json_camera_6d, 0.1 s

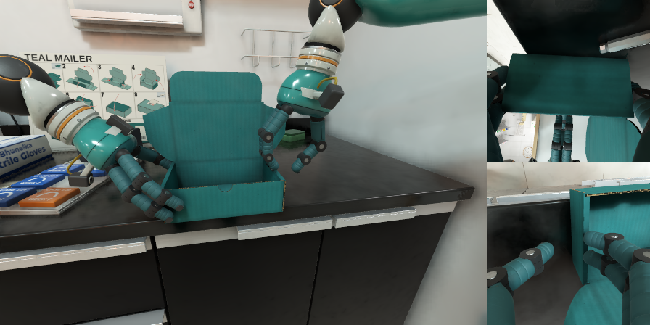R 73 0 344, -23 92 33, -96 -15 -24, 30, tips 0 -24 145, 12 23 145, -12 23 146. L -116 40 328, 74 58 34, -17 -33 93, 112, tips 0 65 146, 12 -64 147, -12 -64 147. Base. Head -3 20. Camera 183, 0 -94 -34
{"right": {"position": [0.073, 0.000, 0.344], "rotation": [0.167, 0.369, -0.914, -0.960, -0.153, -0.236], "gripper": 0.030, "thumb": [0.000, -0.024, 0.145], "index": [0.012, 0.023, 0.145], "middle": [-0.012, 0.023, 0.146]}, "left": {"position": [-0.116, 0.040, 0.328], "rotation": [-0.657, 0.740, 0.148, -0.166, -0.334, 0.928], "gripper": 0.112, "thumb": [0.000, 0.065, 0.146], "index": [0.012, -0.064, 0.147], "middle": [-0.012, -0.064, 0.147]}, "base": [0.000, 0.000, 0.000], "head": [-0.058, 0.351]}

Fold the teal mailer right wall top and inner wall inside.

{"right": {"position": [0.074, 0.007, 0.347], "rotation": [0.166, 0.367, -0.915, -0.962, -0.143, -0.232], "gripper": 0.030, "thumb": [0.000, -0.024, 0.145], "index": [0.012, 0.023, 0.147], "middle": [-0.012, 0.022, 0.147]}, "left": {"position": [-0.116, 0.040, 0.329], "rotation": [-0.657, 0.739, 0.148, -0.166, -0.334, 0.928], "gripper": 0.109, "thumb": [0.000, 0.063, 0.146], "index": [0.012, -0.064, 0.147], "middle": [-0.012, -0.061, 0.147]}, "base": [0.000, 0.000, 0.000], "head": [-0.058, 0.351]}
